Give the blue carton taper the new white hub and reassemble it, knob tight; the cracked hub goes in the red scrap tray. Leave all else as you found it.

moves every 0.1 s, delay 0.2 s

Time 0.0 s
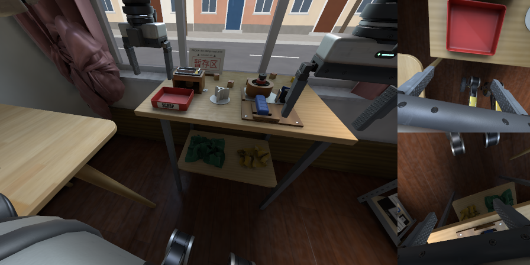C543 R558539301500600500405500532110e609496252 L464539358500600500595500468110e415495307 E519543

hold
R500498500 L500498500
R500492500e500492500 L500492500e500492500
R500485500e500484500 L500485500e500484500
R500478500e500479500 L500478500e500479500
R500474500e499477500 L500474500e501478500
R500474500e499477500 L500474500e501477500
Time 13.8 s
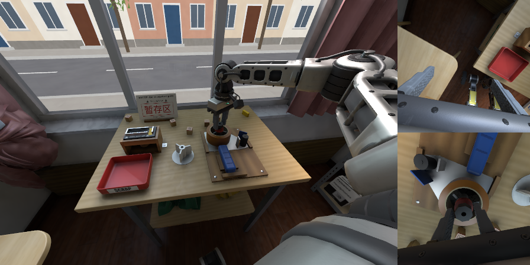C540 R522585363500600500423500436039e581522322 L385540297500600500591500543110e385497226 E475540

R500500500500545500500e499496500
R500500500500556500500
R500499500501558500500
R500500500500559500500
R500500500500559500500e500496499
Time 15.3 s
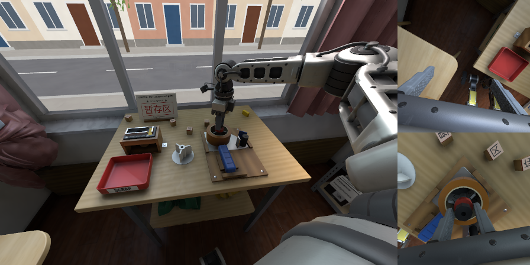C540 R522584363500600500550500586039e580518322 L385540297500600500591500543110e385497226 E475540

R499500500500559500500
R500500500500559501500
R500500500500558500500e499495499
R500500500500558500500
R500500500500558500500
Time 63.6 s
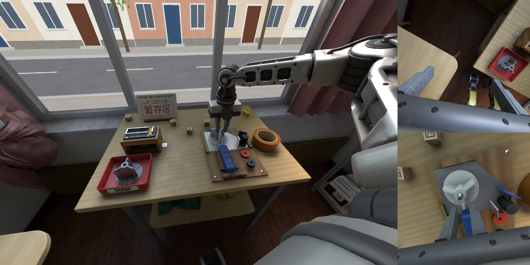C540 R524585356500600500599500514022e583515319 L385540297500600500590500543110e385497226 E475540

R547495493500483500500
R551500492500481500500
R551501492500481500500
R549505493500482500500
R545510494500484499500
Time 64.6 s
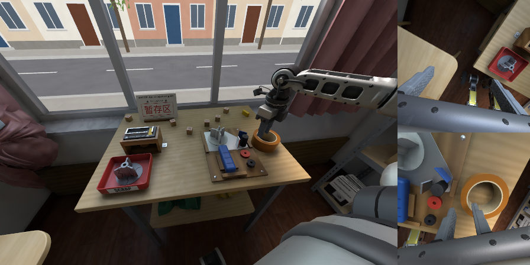C540 R564586351500600500579500561031e611528296 L385540297500600500590500543110e385497226 E475540

hold
hold
R499507500
R499515500
R500521500
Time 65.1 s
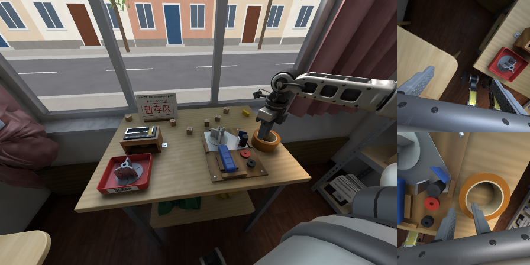C540 R564588351500600500580500561031e611528296 L385540297500600500591500543110e385497226 E475540

R500522500
R500517500
R500510500
R500504500
hold
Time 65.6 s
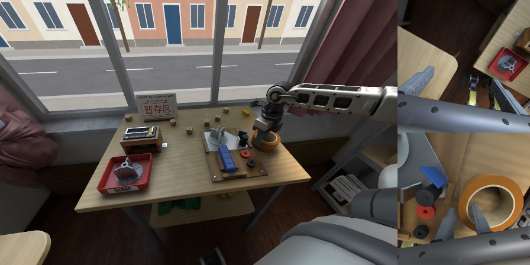C540 R564597350501600499580500561031e611529297 L385540297500600500591500543110e385497226 E475540

R500500500
R500500500500500500479
hold
hold
hold
hold
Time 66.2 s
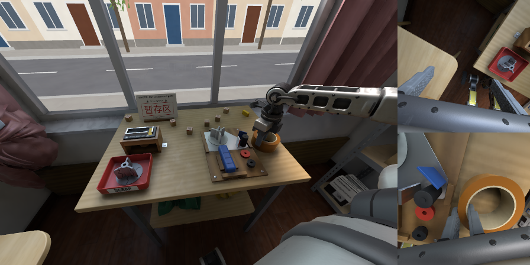C540 R564598351500600500580500561016e610529298 L385540297500600500591500543110e385497226 E475540

hold
R500489500
R500477500
R499466500501500501500
R498460500
R492457501
R483460503
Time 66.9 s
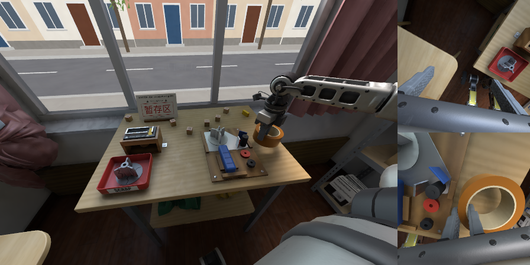C540 R564588350499600500580500561016e611528296 L385540297500600500591500543110e385497226 E475540

R469472504
R457485505
R450495505e471481529
R448498506e466479529
R447500506
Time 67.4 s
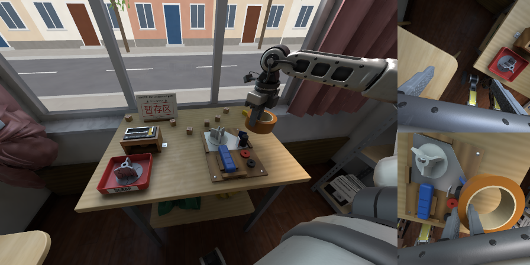C540 R549573352500600500580500561016e605522303 L385540297500600500591500543110e385497226 E475540

R448500506
R451500505
R456502505
R465510503
R475519503
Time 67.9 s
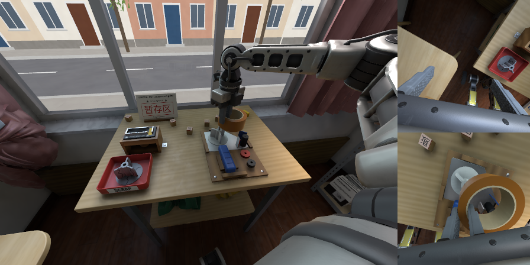C540 R522573355500600500580500561016e586514318 L385540297500600500591500543110e385497225 E475540

R488523502
R496523500
R500523500
R501523500
R500521500
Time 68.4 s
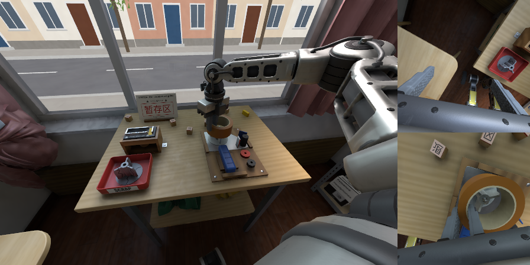C540 R513584356500600500580500560016e576516323 L385540297500600500591500543110e385497226 E475540

R500519500
R500514500e498502501
R500509500
R500503500
hold
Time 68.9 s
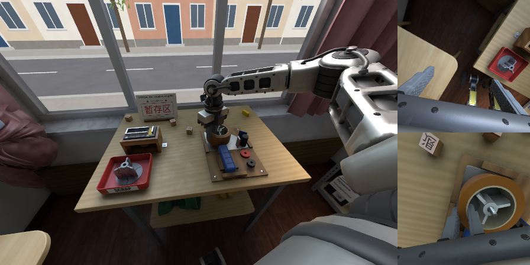C540 R513594356500600500580500561016e575520324 L385540297500600500591500543110e385497225 E475540

hold
hold
hold
R501500500
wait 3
R500500500500500500515
hold
hold
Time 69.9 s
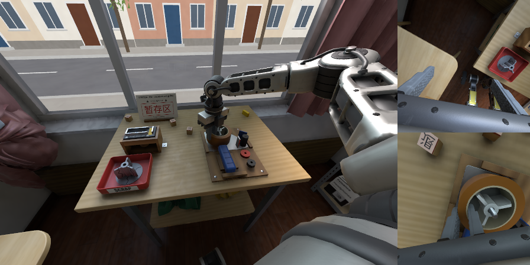C540 R513594356500600500580500561016e575520324 L385540297500600500591500543110e385497226 E475540

hold
R500491500
R500475500
R507465497500503500520
R521468490500509500500
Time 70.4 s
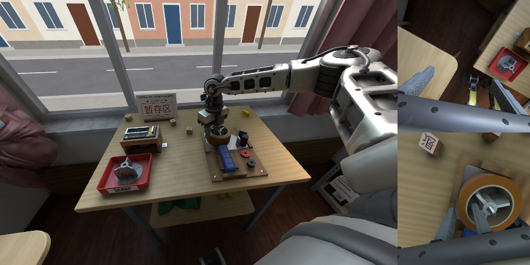C540 R513592356500600500580500561031e575520324 L385540297500600500591500543110e385497225 E475540

R535479483500515500500
R545491478500519500500
R549498476500522500500
R550501475499523500500
R544509478499520499500
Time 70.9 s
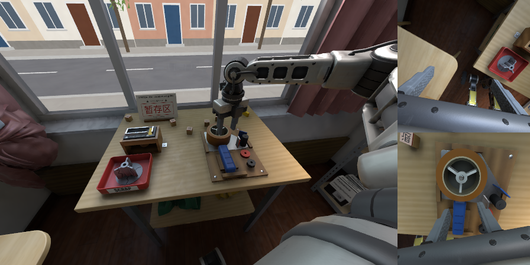C540 R529580348500600501591500540051e590517316 L385540297500600500591500543110e385497226 E475540

R535522483499515499500
R522528490500509499500
R509523496500504500500
R502515499
R500509500
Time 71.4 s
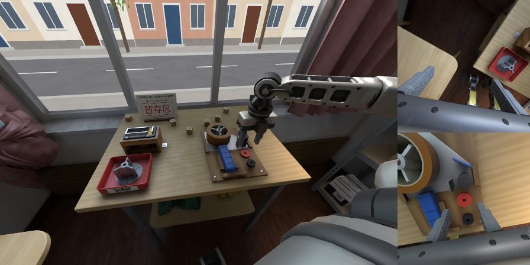C540 R547589339500600500599500513051e607526301 L385540297500600500590500543110e385497226 E475540

R500505500
hold
hold
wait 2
R500512500e498499502
R500524500e496499504
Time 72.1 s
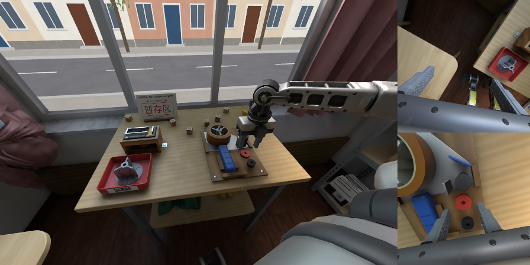C540 R547592339500600500599500513051e608527301 L385540297500600500591500543110e385497226 E475540

R500524500
R500516500
R500510500
R500507500
hold
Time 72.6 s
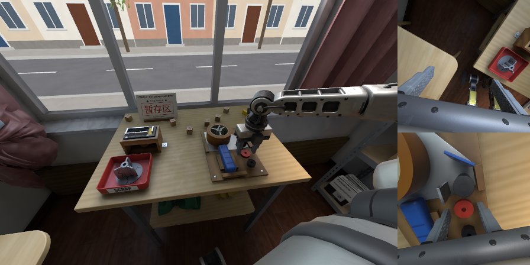C540 R547601339500600500599500513051e606527303 L385540297500600500590500543110e385497226 E475540

R500501500
hold
R500500500500500500479
hold
hold
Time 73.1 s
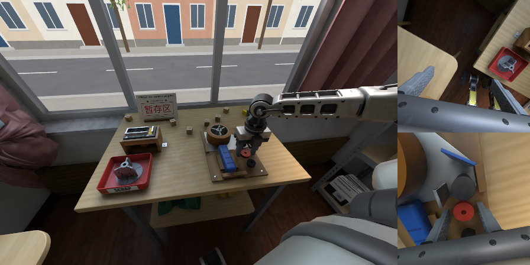C540 R547602339500600500599500513051e606527303 L385540297500600500591500543110e385497226 E475540

hold
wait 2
R500489500500500500490
R500477500
R500467500
R499462501
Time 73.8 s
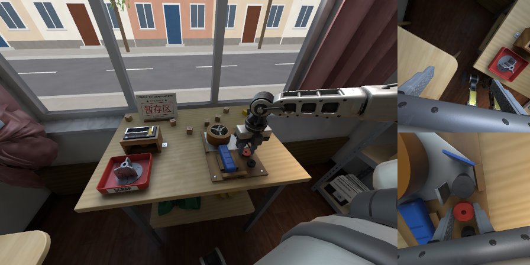C540 R547599339500600500599500513037e606527303 L385540297500600500591500543110e385497225 E475540

R492460507
R484464515
R473477525
R465491533
R462499536
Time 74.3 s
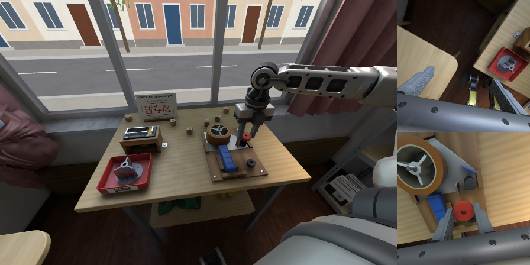C540 R542580344500600500599500513037e605523304 L385540297500600500590500543110e385497226 E475540

R463501535
R469503529
R477506522
R487508513
R495507505
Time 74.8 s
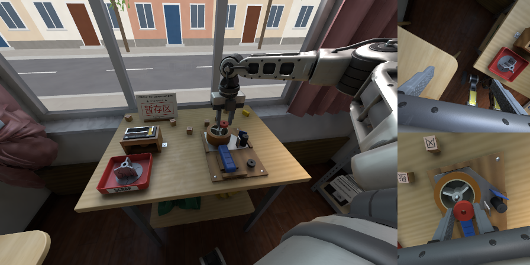C540 R524580361500600500599500513037e585517319 L385540297500600500591500543110e385497226 E475540

R500504501
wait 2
R500500500
hold
R500501500
R500502500
R500504500
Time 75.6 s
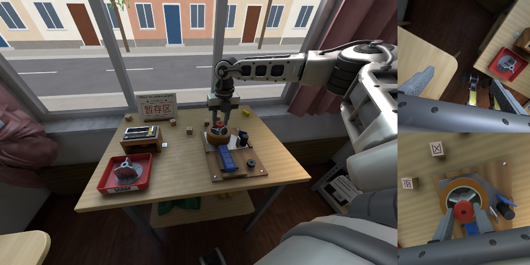C540 R522582363500600500599500513037e580518321 L385540297500600500591500543110e385497226 E475540

R500505500
R500506500
R500506500
R500506500e498498501
R500506500
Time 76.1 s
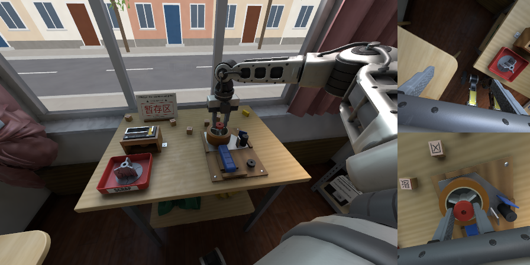C540 R522584363500600500599500513037e580519322 L385540297500600500591500543110e385497226 E475540

R500505500
R500506500
R500505500
R500503500
R500501500
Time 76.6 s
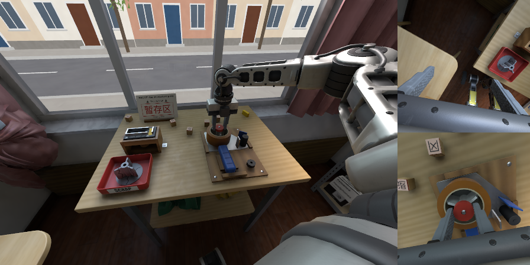C540 R522588363500600500599500513037e580519322 L385540297500600500591500543110e385497226 E475540

hold
hold
R500500500500500500514
hold
hold
hold
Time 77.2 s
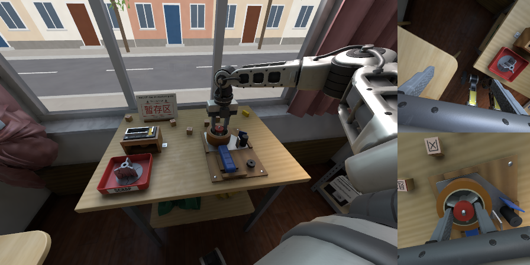C540 R522589363500600500599500513051e580520322 L385540297500600500591500543110e385497226 E475540

R500498500
R500489500
R502481497499496500493
R511480485499479500500
R521484471500462500500
R529491461500449500500
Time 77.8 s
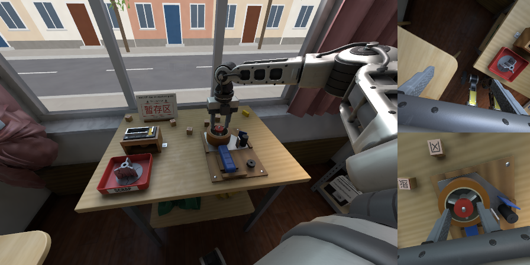C540 R522585362500600500599500515044e580518321 L385540297500600500591500543110e385497226 E475540

R532497457500443500500
R532500455500441500500
R532502455500441499500
R531507457499443499500
R527514462499450499500
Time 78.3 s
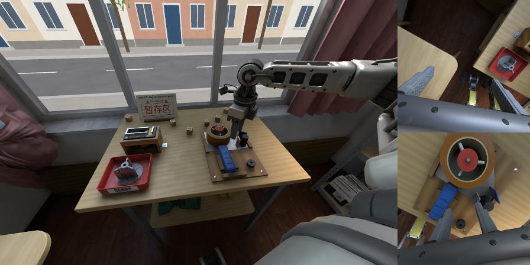C540 R536580343499600500549500587044e600522309 L385540297500600500591500543110e385497226 E475540

R518523474499466500500
R510526486499482500500
R504520494499493500500
R501511498500498500500
R500505500
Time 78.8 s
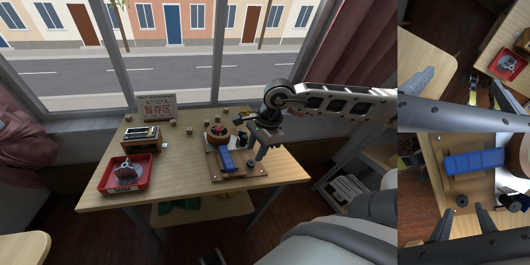C540 R548589326500600500477500597044e613530294 L385540297500600500590500543110e385497226 E475540

hold
hold
R500501500
R500508500
R500517500500501499500
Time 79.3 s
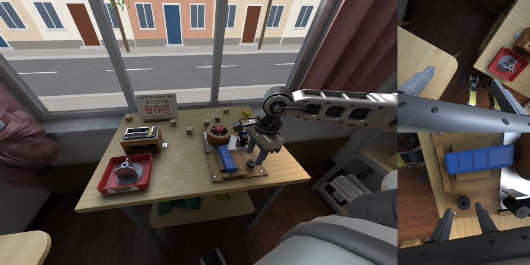C540 R548592326500600500475500597044e613530294 L385540297500600500591500543110e385497226 E475540

R500520500
R500519500
R500514500
R500508500
R500503501
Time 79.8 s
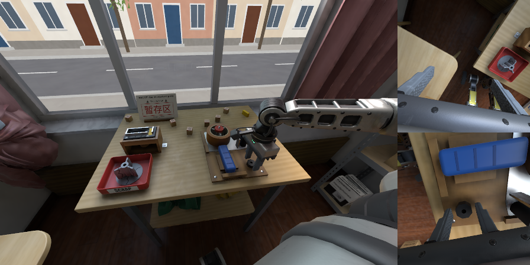C540 R548600326501600500476500597044e612531295 L385540297500600500591500543110e385497226 E475540

R500501500
hold
R500500500500500500475
R500500500
hold
hold
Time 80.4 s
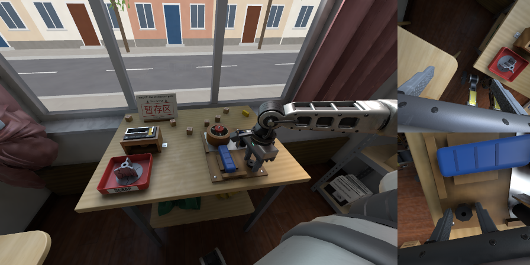C540 R548602326501600500476500597039e612531296 L385540297500600500591500543110e385497226 E475540

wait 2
R500493500
R500485500
R500477500
R499471501500499500500
R496463506500491500500
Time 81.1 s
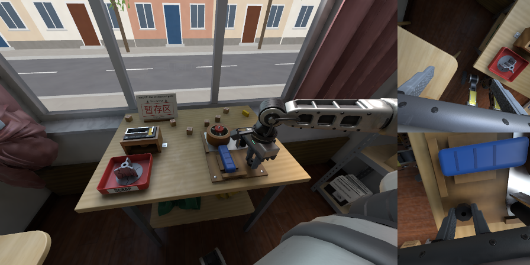C540 R548599326500600500476500597028e612531295 L385540297500600500591500543110e385497226 E475540

R491459513499480500500e492487511 Le500501500
R483468523499463500500
R477481532500450500500
R475493535500443500500
R474498536500442500500
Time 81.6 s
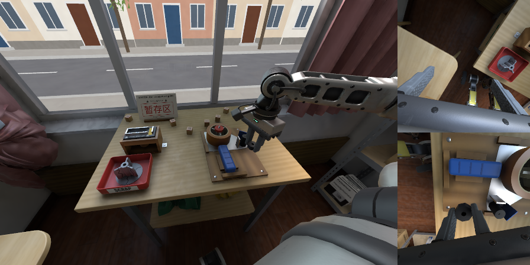C540 R544581332500600500449500586028e609526299 L385540297500600500590500543110e385497226 E475540

R474500537500442500500e468488527
R474500537500442501500e468489524
R475500536501442501500e469493521
R477501532501445500500
R481503526501457500500
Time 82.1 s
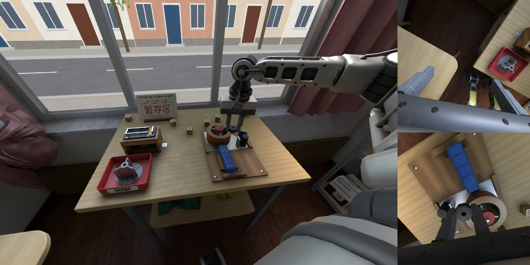C540 R531579351500600499400500498028e593519314 L385540297500600500591500543110e385497226 E475540

R487505518500470500500
R493506510500483500500
R497506504501492500500
R500504502
hold
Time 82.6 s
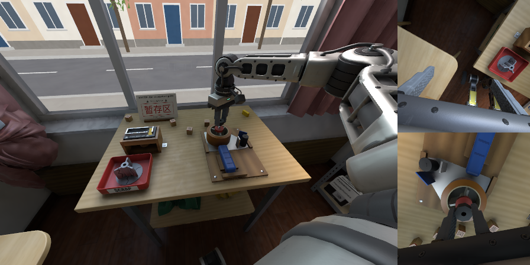C540 R522581363500600499424500435028e580519322 L385540297500600500591500543110e385497226 E475540

R500500500
hold
hold
R500501499
R500502499
R500504500
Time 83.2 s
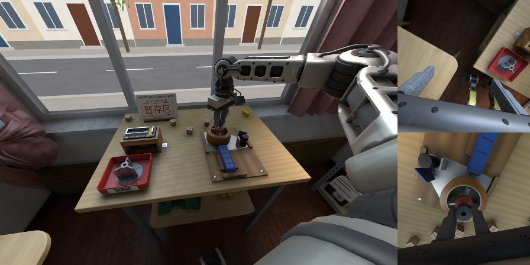C540 R522582363500600500425500434028e580520322 L385540297500600500590500543110e385497226 E475540

R500506500
R500506500
R500506500
R500505500
hold
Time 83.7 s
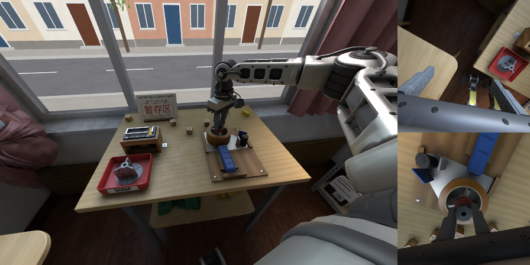C540 R522584363500600500425500434028e580521322 L385540297500600500591500543110e385497226 E475540

R500500500500500500500
hold
hold
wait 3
R500501500500509499500
R500501500500521499500
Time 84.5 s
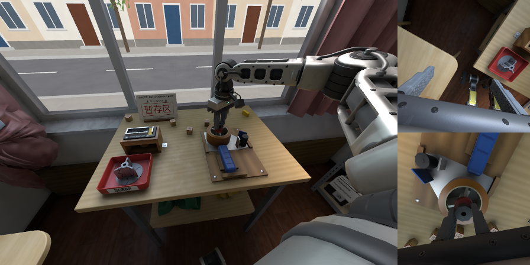C540 R522584363500600500425500434028e581521322 L385540297500600500590500543110e385497226 E475540

R500501500500538500500
R500501500500550500500
R500501500499556500500e499497500
R500501500499558500500
R500501500500558500500
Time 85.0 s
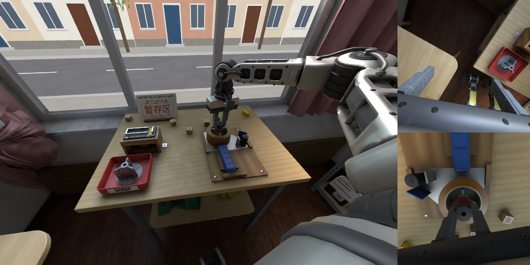C540 R522584363500600500402500478028e581521322 L385540297500600500591500543110e385497226 E475540

R500501500500558500500
R500501500499558500500e498495500
R500501500500558500500
R500501500500558500500
R500501500500558500500
